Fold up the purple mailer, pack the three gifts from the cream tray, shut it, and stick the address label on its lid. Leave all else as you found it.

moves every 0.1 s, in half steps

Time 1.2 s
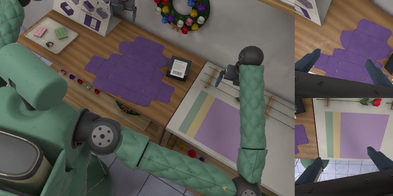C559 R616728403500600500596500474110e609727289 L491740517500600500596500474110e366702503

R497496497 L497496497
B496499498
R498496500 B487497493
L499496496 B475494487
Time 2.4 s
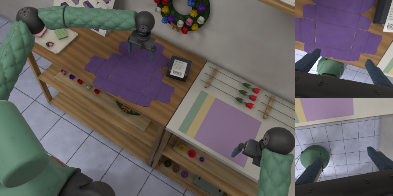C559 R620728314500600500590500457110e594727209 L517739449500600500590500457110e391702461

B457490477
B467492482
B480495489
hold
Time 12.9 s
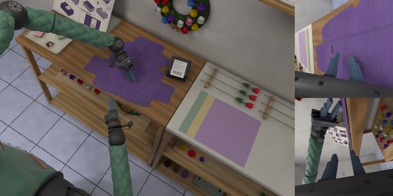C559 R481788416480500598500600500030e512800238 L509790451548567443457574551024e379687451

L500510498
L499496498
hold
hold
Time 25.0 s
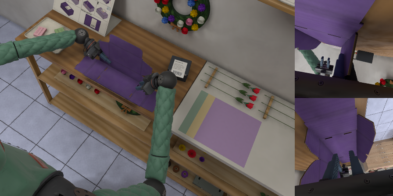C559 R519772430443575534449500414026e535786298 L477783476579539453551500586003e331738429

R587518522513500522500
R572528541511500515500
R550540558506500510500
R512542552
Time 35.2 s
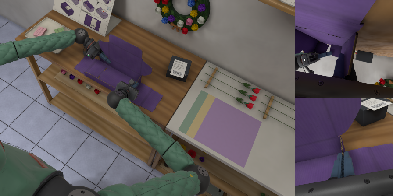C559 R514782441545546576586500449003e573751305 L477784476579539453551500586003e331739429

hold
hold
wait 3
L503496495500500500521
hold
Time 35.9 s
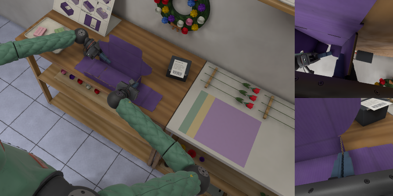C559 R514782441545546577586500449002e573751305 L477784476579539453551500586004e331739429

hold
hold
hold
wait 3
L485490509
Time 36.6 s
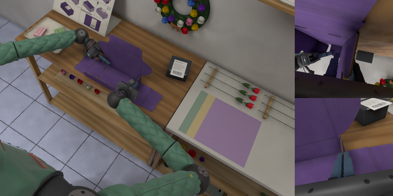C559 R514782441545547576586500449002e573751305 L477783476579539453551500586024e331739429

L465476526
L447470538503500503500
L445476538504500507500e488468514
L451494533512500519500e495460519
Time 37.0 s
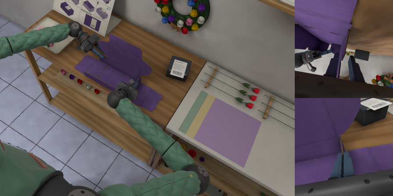C559 R514782441545546576586500449002e573751305 L466779484578543454551500586024e326734430

L458514527520500534500e502450527
L474530512522500536500
L499534494515500524500
L507528473507500514507
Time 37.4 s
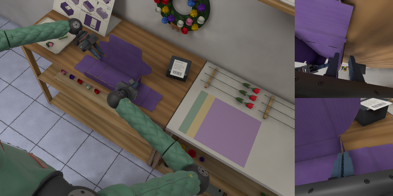C559 R514782441545546576586500449002e573751305 L463786485567564461551500586024e325726434

L493514455506500510500
L483502444508500508514
L485498435510500511500
L502498435512500509504
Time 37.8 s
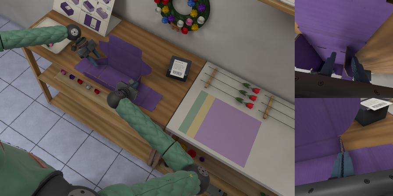C559 R514782441545546577586500449002e573751305 L460787474562571465550498586042e318723432

L520500437517500508500
L537502443521500505511e514492510
L548502454524500504500
L555504470526500502523
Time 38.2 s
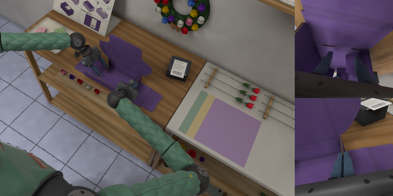C559 R514782441545546576586500449002e573751305 L468789463559577478550486585063e318721434

L563508489528498503500
L551506500524498502500
L527500500
hold
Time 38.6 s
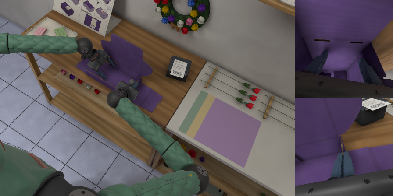C559 R514782441546546575585500448003e573751305 L476790463558580489549476583075e324721436

L500496498
hold
L486484490500500500480
L460460478500500502500
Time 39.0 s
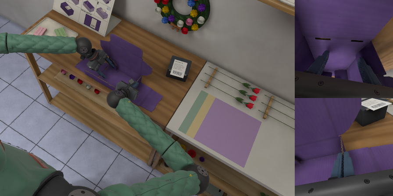C559 R514782441546546576586500449003e573751305 L474788462558580489549476584059e323721436

L441436479499500506500e453462497
L443422496496500509500e466452504
L447418507492498515500
L447422507491498518500
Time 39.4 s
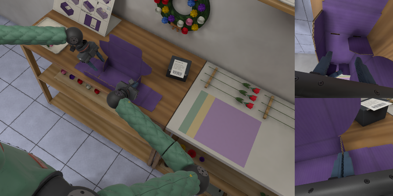C559 R514782441545546576586500449002e573751305 L462773462552585487550483585056e313710435

L439446487491500520500
L428480459490500522500
L420502439490500524500
L424512434492498525500e472484489
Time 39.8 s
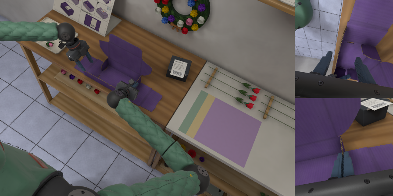C559 R514782441545546576586500449002e573751305 L446769453538591481551497586056e305704433

L441532440494498523500e485492494
L467562449498500516500
L495574472502502509500
L508566500
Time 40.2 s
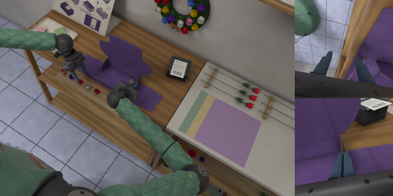C559 R514782441545546576586500449002e573751305 L440782445529594481551502586055e303705432

L519550525501500502500
L527524540503500505500
L539506543504500507504
L552504533504500509500e575510531
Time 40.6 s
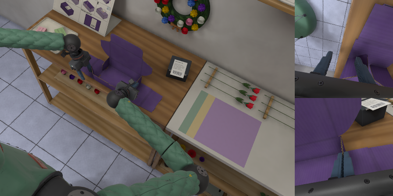C559 R514782441546546575585500448003e573751305 L447786453525595483551502586055e311709435

R499498498 L560504517506500510500e581506532
L565502497506500510500
L561498480506500510484
L556494466506500510500
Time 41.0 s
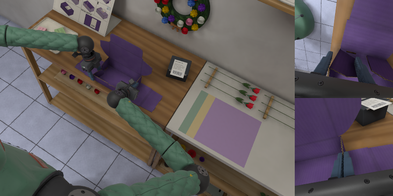C559 R515782441546547576585500448003e573751305 L459788453518597486551503586045e325710440

L548492463506500510471
L537494466504500507500
L524496477
L511496488501500502474
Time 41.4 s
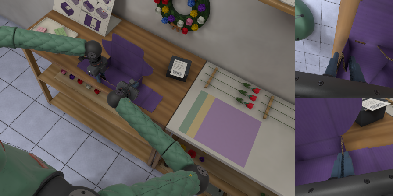C559 R515782441547546575585500447003e573751305 L466787447514598489551503586017e334711442

hold
hold
hold
L501498496496500501500
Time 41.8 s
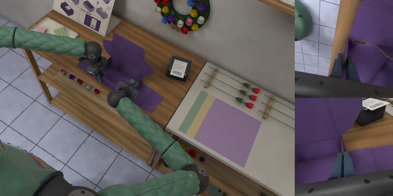C559 R515782441547547575585500447003e573751305 L466787447515599491551500586010e334711442

hold
hold
L501498496493500502512
hold
hold
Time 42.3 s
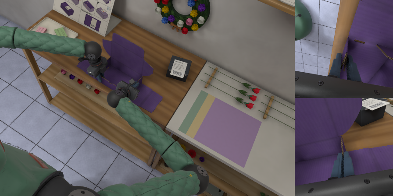C559 R514782441546546576585501448003e573751305 L466787447515599491551500586022e334711442

L501498496
L500496498496500501497
hold
L502492500500500500508
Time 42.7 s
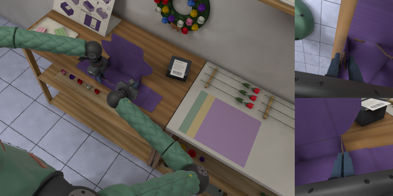C559 R514782441547546576585500448003e573751305 L466787447514598489551502586020e334711442

L502484507
L501472511500500500511
L499462512e506480508
L497446512
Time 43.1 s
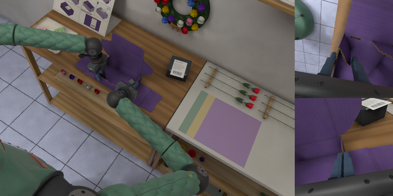C559 R514782441546546576585501448003e573751305 L466782449514598489551502586038e334709443

L495430513
L488436522503514497500
L479454534513536489497
L473474541518552484493
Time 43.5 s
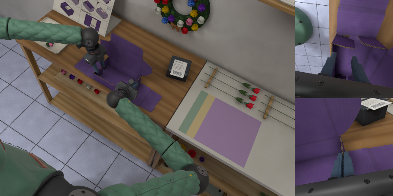C559 R514782441545546576586500449003e573751305 L463771455518598493565494576031e330703443

L472486538521558482500e463490491
L474488539521558482496e463488491
L471486540521558482500
L474484537519556482495
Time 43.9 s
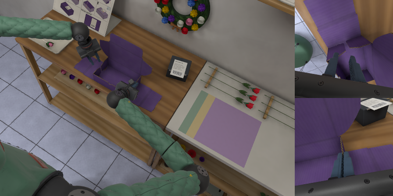C559 R514782441545546576586500449002e573751305 L457769464528596497589475539022e320700441

L474484537521558482500
L474486537521558482496
L474484537521558482500
L472484536521558481495e476496490
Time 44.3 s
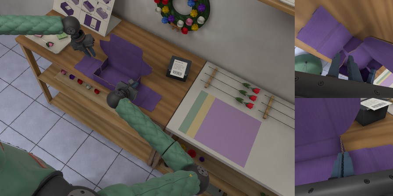C559 R514782441545546576586500449002e573751305 L452766472540592496592460495013e311700437

L472484536521560481500
L471488536517554480496
L468500537512544478500
R503494497504500501500 L460516544502532476500
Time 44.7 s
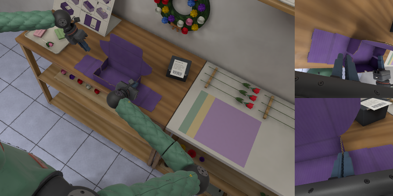C559 R514782441545546576586500449002e573751305 L445766481551585489576449459008e304700434

R505488495507500506500e505494497 L453534550491516471500
R508480494508500510500 L449548549481506469492
R508476494507500512500 L452552546479502470500
R508478494507500514500 L465566533483502475500
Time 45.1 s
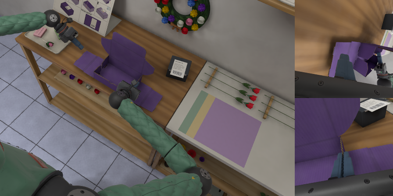C559 R515779440542545578586509449002e575750302 L434777492568570476560429464000e300709429

R508478494509500515500 L488582516e530554497
R506482493508500510500 L502572500
R503490495 L505534497
hold
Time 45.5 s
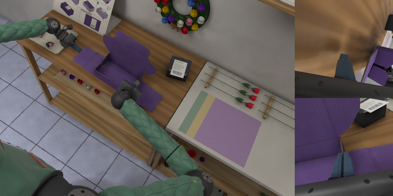C559 R516777440539545580585515450002e576750299 L434789493570567474558426465000e302716428

L499496498
hold
L507498489
L522496479
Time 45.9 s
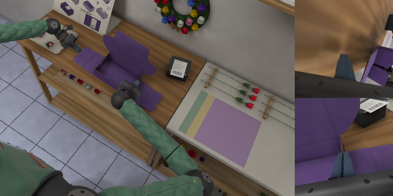C559 R516777440540545580585515450002e576750299 L435789492570567475558427465000e302716428

L534496469
L539496466
R500500498499500498500 L534476469502496499500
R496508501496500493500 L529440476507490496500e491480502
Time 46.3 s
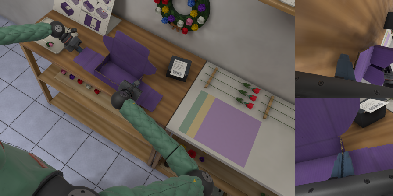C559 R516777440540545580585513449002e576750300 L442786486571567477558427465000e303717428

R493514502494500490500 L530416479514484495500e484464504
R494514501495500488500 L539416475517484498500
R496516499493502488500 L552428465520486503500
R496516501491502485500 L563436462524486510500
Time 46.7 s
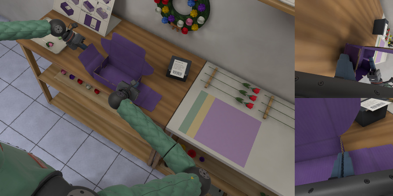C559 R514781440544545578586505449002e574751303 L451770480572569494563432463000e299708429

R498512501493502488500 L568452459526488513500
R498506500 L573464456526488513500
L559490463524488510540
L541518477520488503540
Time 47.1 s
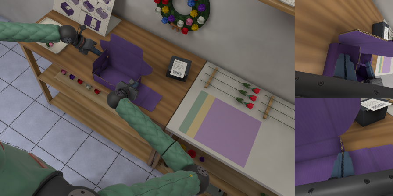C559 R514782441546546576586500449002e573751305 L465766473566574513571444457012e307704434

L524538487516490500540
L522544485516492500540e532538504
L527540482517494504519e539536508
L530538479521494514500
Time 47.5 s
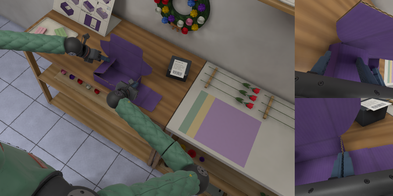C559 R514782441546546576586500448002e573751305 L470775470563573526575451455060e311711434

L525532483527494523492
L513528489533496533500
L503528495534498539490
L496532499527498540500e565506520
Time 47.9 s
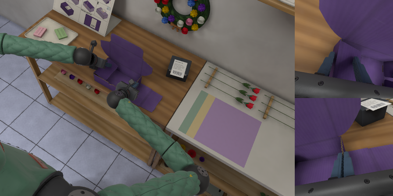C559 R514782441546546576586500448003e573751305 L472780469544577546584482449045e322716437

L499538498519500533497e560506517
L498540500512500526500e549510512
L496538499506500516494
L494524501
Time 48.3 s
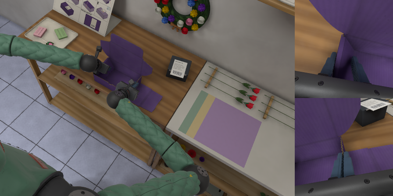C559 R514782441546546576586500448003e573751305 L471787469532578553586500449037e330716439

L496512501500500502495
L493504502500500502497
L493500502498502501490
L488498505
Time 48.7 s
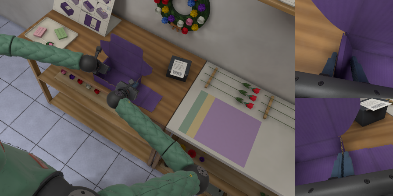C559 R514782441546546576586500448002e573751305 L470788470532579553586500448034e330717439

L486496505500500500474
L489494503
L491496502501498502490
L496500501501498504490
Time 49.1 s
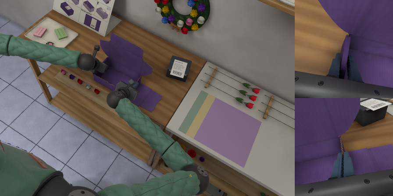C559 R514782441546546576586500448002e573751305 L468787471533579552586498449015e327716439

L498500500501500504492
L500498498501500502493
L500498498503500503494
L501498496501500502495
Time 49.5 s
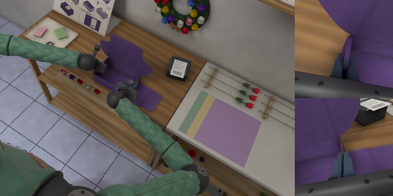C559 R514782441546546576586500448002e573751305 L468787471532579553586500449009e327716439

L501498496500500500495
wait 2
L503498497500500500509
L503500497
L503506497
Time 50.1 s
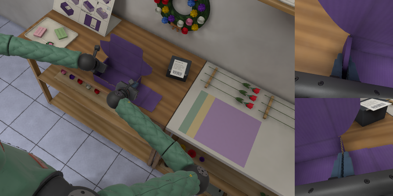C559 R514782441546546576586500448002e573751305 L468787471532579553586500449009e328716439

L501512496
L501518496
L501520496
L503518497
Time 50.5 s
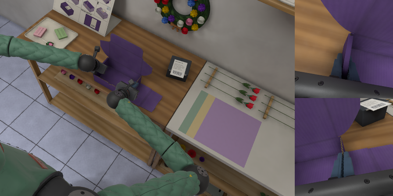C559 R514782441546546576586500448002e573751305 L468789471532579553586500449010e328717438

L502518499
L502518499500500500509
L502520499
L502520499
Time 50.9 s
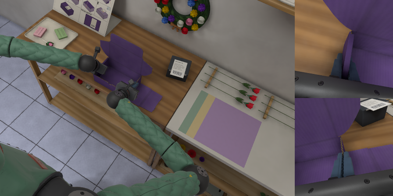C559 R514782441546546576586500448002e573751305 L468791471531580552586500449010e328718438

hold
hold
hold
hold
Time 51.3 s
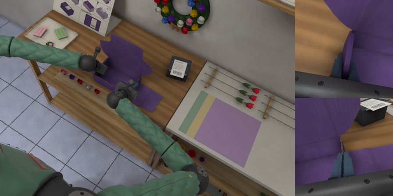C559 R514782441546546576586500448002e573751305 L468791471530580551586500449010e329718438

R500498498
hold
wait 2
R500498498500500500522 L504510501505500495490
L504504501
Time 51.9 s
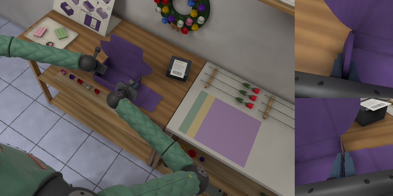C559 R514782441546546576586500448017e573751305 L468791471531580551586500449010e328718438

L502498500
R500490498 L504494501
R496456491
R496424483501498502497e516474504
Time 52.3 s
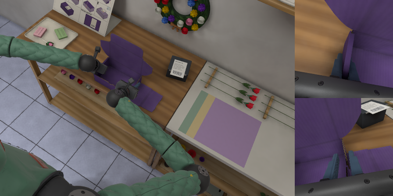C559 R513777440546546576586500449024e573751305 L468791471532580552586499449009e328718438

R513428474496496517500e532464485
R532450471487494534500e547460460
R547468466482490549495e554456439 L500498498502500500500
R554478464482488557491e555450427 L500498498
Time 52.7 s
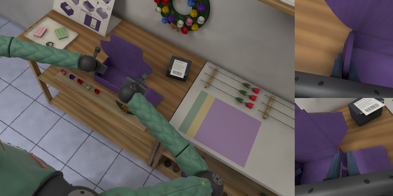C559 R521768434527563573586519452012e583742297 L468790471532579552586500449009e328718438

R557484462482488557500e554446425
R557484462479486559497
R558496465480484557500
R563508470482482555500
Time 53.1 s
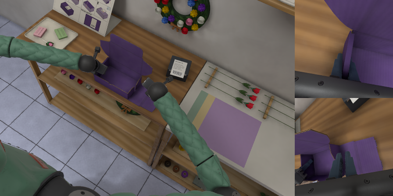C559 R533766426490577563577547456009e593730280 L468790471532579552586500449009e328718438

R566526475487478552500e508502442 L498498500497500495500
R571538478489476551491e482546454 L498498500494500490500
R565552479490474547500e475556475 L496496499495500486500
R553556484491476543500 L496496499495500486500
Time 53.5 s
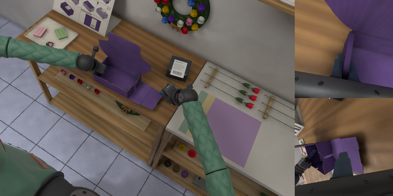C559 R547776422452571552563569464000e593734268 L468790471537578550586492449009e325718437

R531572491495486528500 L496498501493500486500
R507580498 L496498501493500488500
R494556499 L496496501496500491500
R494516501 L498496500
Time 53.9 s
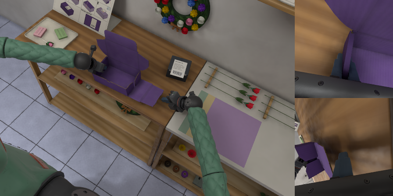C559 R550789421444567549558574465000e589741268 L468790471542578547585484449009e321719436

R498498500
R499498498
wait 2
L498500500
R496496501 L496500501
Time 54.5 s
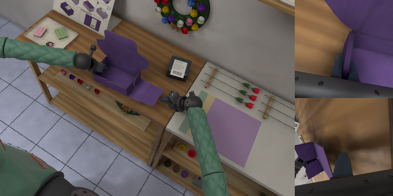C559 R550789421445567549558573465000e589741268 L468790471542578546585484449009e321719436

hold
hold
hold
R484496508
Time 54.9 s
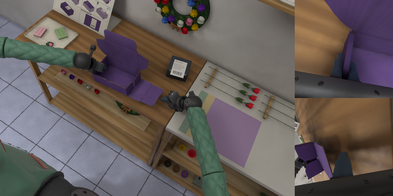C559 R550789422445567549558573465000e589741269 L467790471542578546585484450009e321719436

R467496519
R455498524
R457492522 L498500500
R465458518505506495500 L500500498505500503500
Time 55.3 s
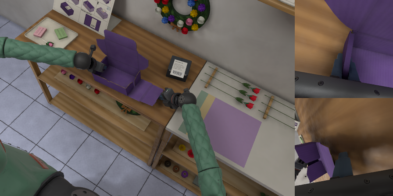C559 R542789426445567549558573465000e587743274 L467790471542578546585484450009e321719436

R469424515510514492500e510480511 L500500498508500508500
R463416518511516488500 L502498499510500511500
R453422525508514483500 L500500498509500513500
R440434533505514479500 L500500498509500513500
